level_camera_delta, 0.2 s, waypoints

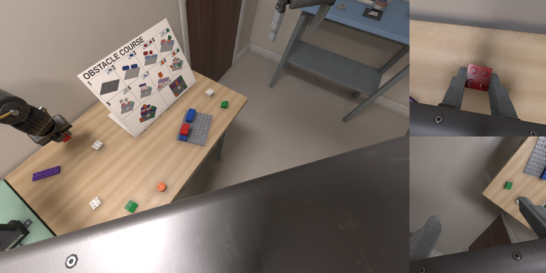R 240 292 479, 0 100 0, -96 0 -27, 110. L -567 630 341, -28 93 25, 67 1 74, 30. Camera 684, 0 88 47, 100 0 0

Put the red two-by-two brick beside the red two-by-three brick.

R501500500500500500500 L655486476495535497470
